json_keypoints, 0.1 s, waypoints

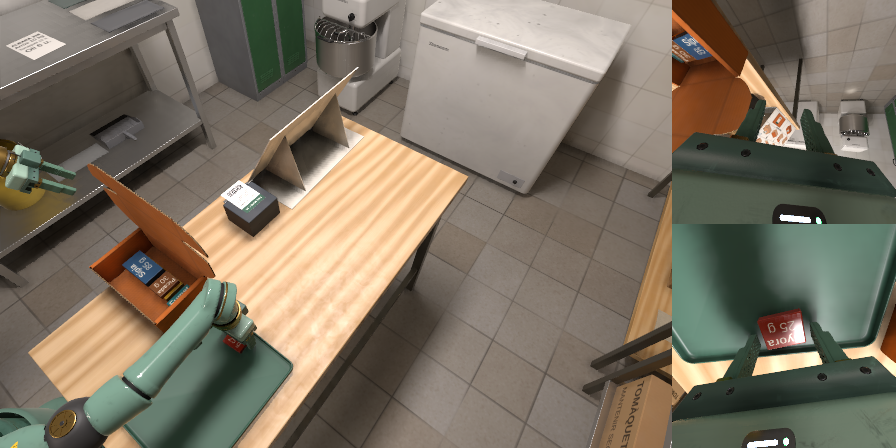R 704 -331 23, -1 1 -100, -25 97 1, 70. L 625 228 205, 58 -23 -78, 36 93 0, 50. Base. Camera 657 -716 911, 42 41 -81, 71 -71 0
{"right": {"points": [705.2, -331.9, 142.7, 715.6, -374.7, 22.4, 692.9, -287.7, 23.1]}, "left": {"points": [555.4, 255.3, 299.1, 637.9, 260.3, 205.3, 612.5, 195.4, 205.4]}, "base": [0.0, 0.0, 0.000]}

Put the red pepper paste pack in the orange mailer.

{"right": {"points": [703.8, -332.4, 137.6, 714.8, -375.2, 17.3, 691.8, -288.3, 17.8]}, "left": {"points": [555.3, 254.6, 299.5, 637.9, 259.6, 205.8, 612.5, 194.8, 205.9]}, "base": [0.1, -0.2, 0.000]}
